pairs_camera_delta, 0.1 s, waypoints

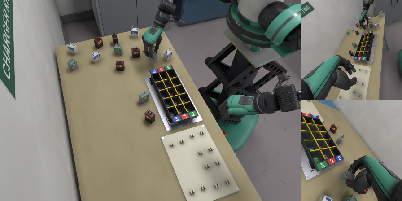R 11 -235 1244, -1 61 79, -68 58 -46, 22, tips 15 29 124, 23 65 125, 6 66 125, -10 40 59, -21 39 54. L 283 54 888, -4 58 82, 88 40 -24, 13, tips 15 -33 124, 24 -61 126, 6 -61 125, -10 -41 66, -22 -39 60. Base. Camera 1751, 0 -59 -80

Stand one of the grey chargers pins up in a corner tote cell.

R: position x=+36 y=+12 z=-53 rotation rx=+0.4 ry=+7.4 rz=+10.1 grip=-14 thumb thumb_x=+1 thumb_y=+11 thumb_z=-3 index index_x=-1 index_y=-6 index_z=-2 middle middle_x=-1 middle_y=-5 middle_z=-2 ring ring_x=+0 ring_y=+1 ring_z=-2 little little_x=+0 little_y=+0 little_z=-1 | L: position x=+0 y=+0 z=+0 grip=+1 middle middle_x=+0 middle_y=+0 middle_z=+0 ring ring_x=+0 ring_y=+0 ring_z=+0 little little_x=+0 little_y=+0 little_z=+0
